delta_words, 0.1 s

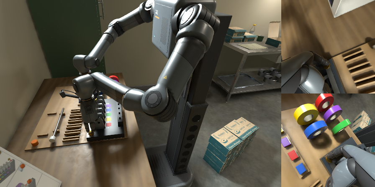R -325 566 809, -44 86 -27, 75 51 42, 96, tips 17 -10 123, 29 104 124, 6 104 124, -13 41 66. L -254 561 586, -24 80 55, -35 -60 72, 96, tips 17 10 123, 29 -104 124, 6 -104 124, -13 -40 67. Base. Camera 673, 1 56 83, 100 -2 0

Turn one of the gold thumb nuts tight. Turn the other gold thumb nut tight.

R right 5 down 8 near 7 tipnear 1 ccw 12 tipleft 1t500500500i500500500m500501500r500500500 L left 8 down 10 near 2 tipnear 1 ccw 12t500500500i500499500m500499500r500500500 B500500500
